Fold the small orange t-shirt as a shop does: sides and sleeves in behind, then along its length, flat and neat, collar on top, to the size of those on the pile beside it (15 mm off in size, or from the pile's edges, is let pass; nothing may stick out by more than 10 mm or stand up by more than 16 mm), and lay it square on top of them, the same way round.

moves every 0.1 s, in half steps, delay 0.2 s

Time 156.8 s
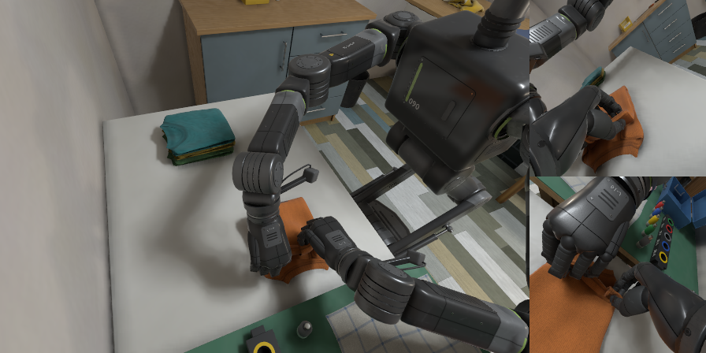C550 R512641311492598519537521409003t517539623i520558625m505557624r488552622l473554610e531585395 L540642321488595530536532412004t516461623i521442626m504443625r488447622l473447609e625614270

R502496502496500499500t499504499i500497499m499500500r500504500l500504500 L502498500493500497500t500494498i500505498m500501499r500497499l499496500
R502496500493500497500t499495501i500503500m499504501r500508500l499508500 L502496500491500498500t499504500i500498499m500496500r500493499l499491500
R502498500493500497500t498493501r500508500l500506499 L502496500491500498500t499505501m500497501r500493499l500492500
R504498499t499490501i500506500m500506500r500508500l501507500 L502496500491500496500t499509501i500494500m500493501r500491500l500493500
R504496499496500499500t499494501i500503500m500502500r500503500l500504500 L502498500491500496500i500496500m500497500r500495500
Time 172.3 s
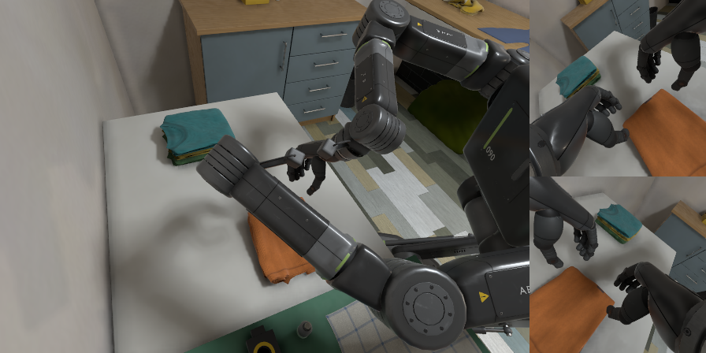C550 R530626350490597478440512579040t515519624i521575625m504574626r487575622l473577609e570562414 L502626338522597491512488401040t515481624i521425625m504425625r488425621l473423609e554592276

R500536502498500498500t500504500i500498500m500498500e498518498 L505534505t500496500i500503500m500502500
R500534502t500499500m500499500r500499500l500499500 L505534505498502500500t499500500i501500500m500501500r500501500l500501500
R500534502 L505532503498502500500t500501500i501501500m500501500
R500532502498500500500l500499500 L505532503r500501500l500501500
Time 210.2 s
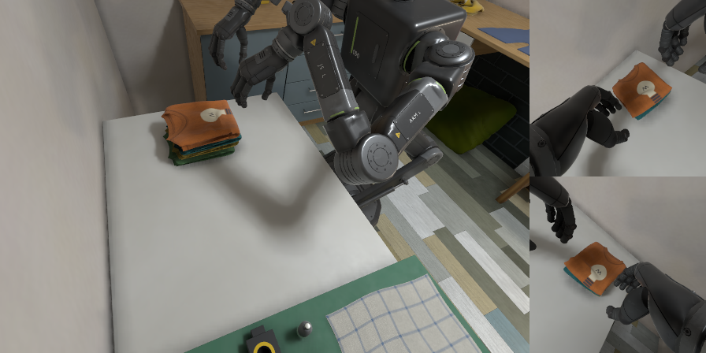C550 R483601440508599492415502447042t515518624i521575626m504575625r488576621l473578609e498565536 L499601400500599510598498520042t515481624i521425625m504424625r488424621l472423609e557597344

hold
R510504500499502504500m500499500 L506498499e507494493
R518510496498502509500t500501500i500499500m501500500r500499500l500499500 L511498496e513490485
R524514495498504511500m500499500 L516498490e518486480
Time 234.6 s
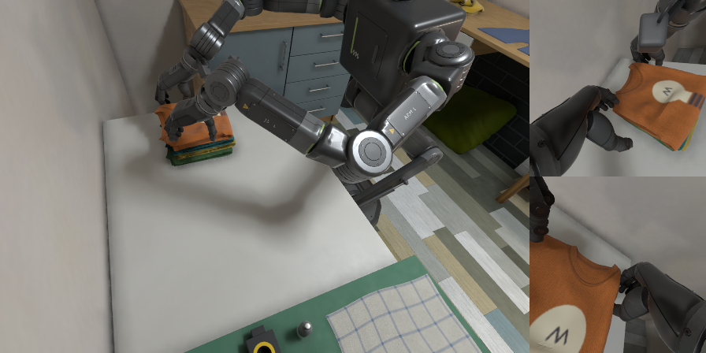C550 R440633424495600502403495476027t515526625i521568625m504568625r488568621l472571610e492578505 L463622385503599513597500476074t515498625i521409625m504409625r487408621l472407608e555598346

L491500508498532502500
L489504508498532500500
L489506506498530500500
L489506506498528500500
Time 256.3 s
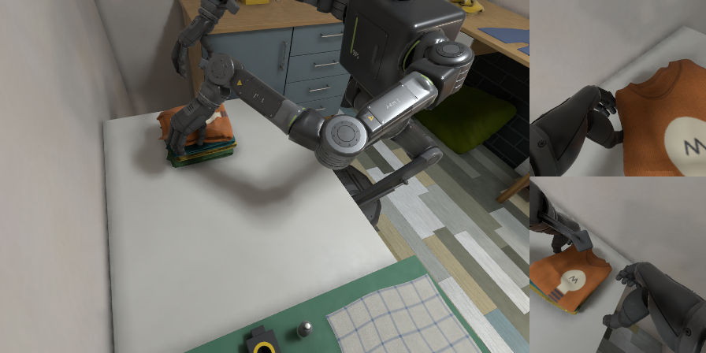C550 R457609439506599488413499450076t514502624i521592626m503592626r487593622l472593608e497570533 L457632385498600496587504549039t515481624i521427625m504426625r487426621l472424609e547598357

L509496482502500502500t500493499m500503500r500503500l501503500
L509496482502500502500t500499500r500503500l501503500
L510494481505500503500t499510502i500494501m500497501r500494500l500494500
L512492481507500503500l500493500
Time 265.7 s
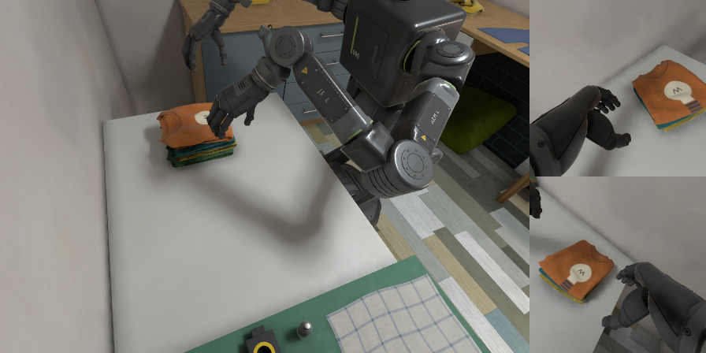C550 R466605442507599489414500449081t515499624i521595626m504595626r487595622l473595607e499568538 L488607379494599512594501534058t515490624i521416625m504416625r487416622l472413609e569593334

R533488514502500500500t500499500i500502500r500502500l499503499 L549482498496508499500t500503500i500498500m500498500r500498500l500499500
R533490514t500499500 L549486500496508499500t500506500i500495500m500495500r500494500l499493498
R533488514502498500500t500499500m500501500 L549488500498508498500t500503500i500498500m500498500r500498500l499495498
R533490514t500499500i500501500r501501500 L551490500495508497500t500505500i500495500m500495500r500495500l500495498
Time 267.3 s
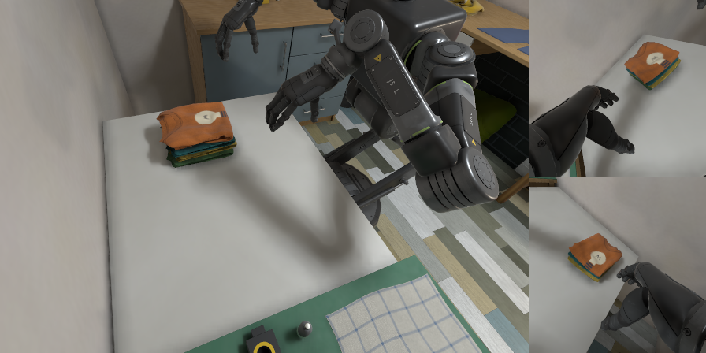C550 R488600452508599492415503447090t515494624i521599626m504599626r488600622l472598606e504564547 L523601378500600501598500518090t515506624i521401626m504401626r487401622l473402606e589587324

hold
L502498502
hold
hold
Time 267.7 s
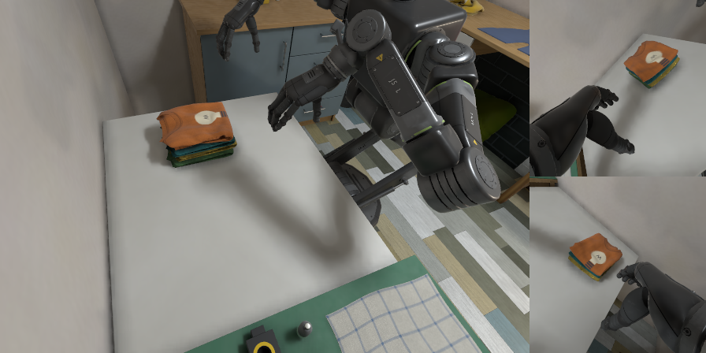C550 R489599452508599493415503447090t515494624i521599626m504599626r488600622l472598606e504564547 L524601378500600500599500517090t515506624i521401626m504401626r487401622l473402606e589587324

hold
hold
hold
hold
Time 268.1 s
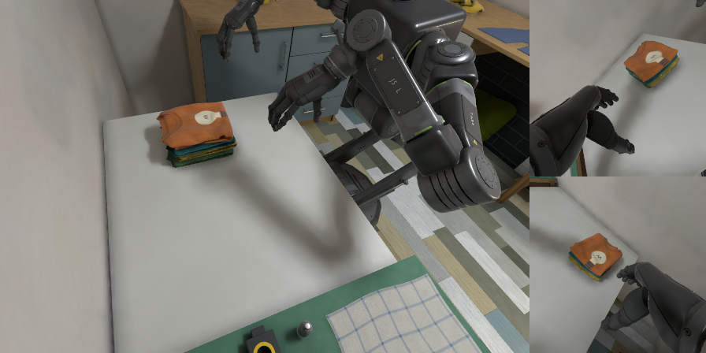C550 R489599452508599493415503447090t515494624i521599626m504599626r488600622l472598606e504564547 L524601378500600500599500517090t515506624i521401626m504401626r487401622l473402606e589587324

hold
hold
hold
hold
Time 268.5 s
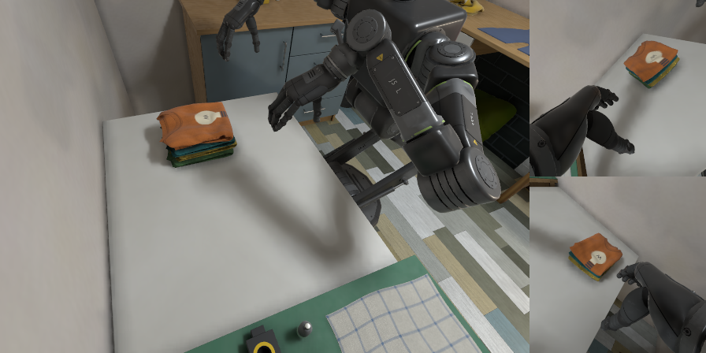C550 R489599452508599493415503447090t515494624i521599626m504599626r488600622l472598606e504564547 L524601378500600500599500517090t515506624i521401626m504401626r487401622l473402606e589587324

done
